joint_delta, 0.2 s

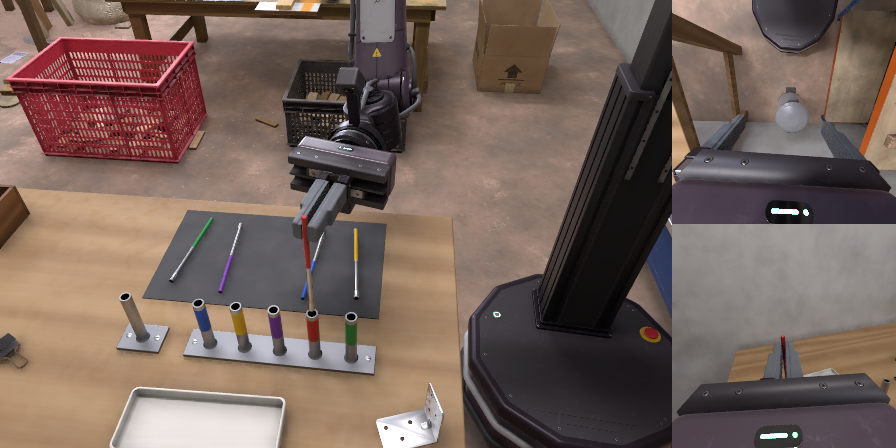R joints 1 74 -69 84 70 -8 -101, 468 -525 212, 98 -17 1, -17 -98 0, 5. L joints 14 -7 -37 93 10 -109 28, 443 -29 176, 0 0 -100, 0 100 0, 110. Torso joints 873. Camera 838 -421 558, -73 -15 -67, -19 98 -2

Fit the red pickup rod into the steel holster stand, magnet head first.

R501490500487499505502496
